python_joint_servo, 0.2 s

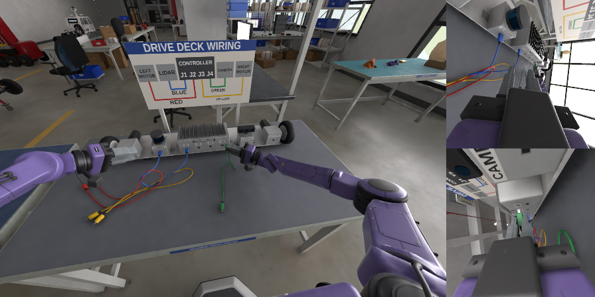R joints 72 52 84 86 48 -30 -46, 653 -126 882, 60 80 0, 0 0 -100, 11. L joints 147 78 31 112 -35 -33 30, 564 258 991, 60 -65 -47, -1 -59 81, 27. Torso joints 657. Base. Camera 132 -13 1378, 72 -12 -68, -16 -99 0
right.servo_j([1.252, 0.902, 1.469, 1.503, 0.837, -0.524, -0.810])
right.gripper.move(0.011)
left.servo_j([2.561, 1.359, 0.541, 1.960, -0.610, -0.569, 0.531])
left.gripper.move(0.027)
torso.move(0.657)
base.move(0.000, 0.000, 0.000)

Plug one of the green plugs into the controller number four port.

right.servo_j([1.204, 0.840, 1.495, 1.450, 0.859, -0.519, -0.863])
right.gripper.move(0.000)
